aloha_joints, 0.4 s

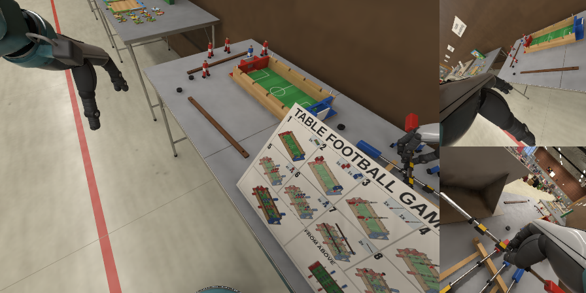R joints 84 75 -84 75 123 -66 -70, 492 -456 149, 0 0 -100, 50 86 0, 1, tips 15 38 124, 21 53 126, 4 55 125. L joints 85 59 -49 131 70 -102 61, 448 244 319, -3 0 -100, -100 0 3, 96, tips 15 12 123, 21 -106 124, 4 -106 125. Torso joints 271. Base. Camera 158 6 561, 63 5 -77, 8 -100 0
[1.490, 1.027, -0.860, 2.288, 1.219, -1.780, 1.070, 1.00, 0.015, 0.012, 0.123, 0.021, -0.106, 0.124, 0.004, -0.106, 0.125, 1.470, 1.311, -1.457, 1.312, 2.148, -1.143, -1.222, 0.01, 0.015, 0.038, 0.124, 0.021, 0.053, 0.126, 0.004, 0.055, 0.125, 0.271, 0.000, 0.000, 0.000]

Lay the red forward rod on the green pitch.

[1.490, 1.028, -0.860, 2.289, 1.220, -1.781, 1.071, 1.00, 0.015, 0.012, 0.123, 0.021, -0.106, 0.124, 0.004, -0.106, 0.125, 1.508, 1.412, -1.473, 1.559, 1.835, -0.858, -0.510, 0.00, 0.016, 0.044, 0.122, 0.020, 0.050, 0.124, 0.004, 0.053, 0.125, 0.271, 0.000, 0.000, 0.000]
